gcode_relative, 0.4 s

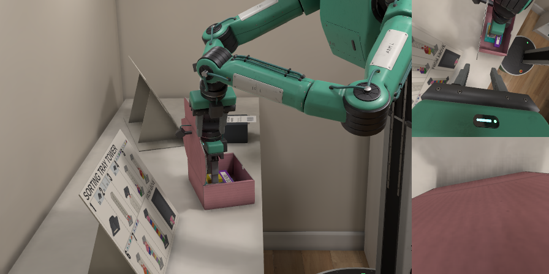R 550 -8 56, -1 -1 -100, -2 -100 1, 44. L 600 183 271, -2 -38 -92, -100 0 2, 50. Base. Camera 980 1708 812, -22 -92 -34, -97 24 -3

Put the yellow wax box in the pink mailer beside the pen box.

T1 G91 G1 X-0.4 Y-0.4 Z-19.5 A0.0 B0.0 C0.0 S40.0
T2 G91 G1 X0.1 Y-0.8 Z-0.8
